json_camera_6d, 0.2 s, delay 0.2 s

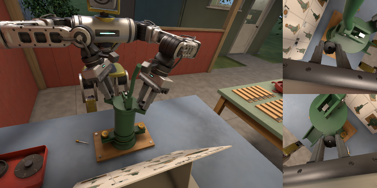R -120 -3 524, 27 82 51, -19 56 -81, 27. L 6 32 499, -41 84 35, -57 -53 63, 29. Base. Camera 570, 11 -80 -58
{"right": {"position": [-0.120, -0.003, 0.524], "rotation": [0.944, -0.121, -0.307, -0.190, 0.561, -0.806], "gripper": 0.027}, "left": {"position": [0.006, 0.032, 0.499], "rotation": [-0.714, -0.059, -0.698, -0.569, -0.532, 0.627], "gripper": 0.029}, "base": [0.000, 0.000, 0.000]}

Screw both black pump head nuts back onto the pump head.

{"right": {"position": [-0.120, -0.003, 0.525], "rotation": [0.504, 0.216, -0.836, -0.860, 0.218, -0.462], "gripper": 0.000}, "left": {"position": [0.007, 0.033, 0.498], "rotation": [-0.857, -0.506, -0.095, 0.234, -0.547, 0.804], "gripper": 0.000}, "base": [0.000, 0.000, 0.000]}
